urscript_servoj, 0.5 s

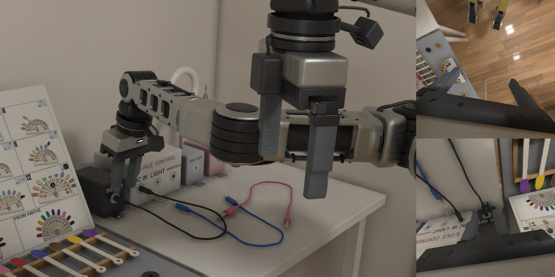R joints 92 -1 89 73 -88 -81 -17, 476 -539 80, 11 -16 -98, 83 56 0, 31. L joints 143 17 -112 79 -40 98 -124, 399 63 338, 0 0 -100, 0 100 0, 110. Torso joints 290. Base. Camera 658 614 555, -28 -91 -31, -96 28 5
servoj([1.6065, -0.0157, 1.5469, 1.2815, -1.5402, -1.4203, -0.2961]) # right
rq_move(183) # right
servoj([2.5005, 0.2913, -1.9484, 1.3810, -0.7027, 1.7085, -2.1641]) # left
rq_move(0) # left
set_torso([0.290])
set_base([0.000, 0.000, 0.0000])

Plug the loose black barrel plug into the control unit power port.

servoj([1.5531, 0.0071, 1.5846, 1.2490, -1.4998, -1.3679, -0.2882]) # right
rq_move(200) # right
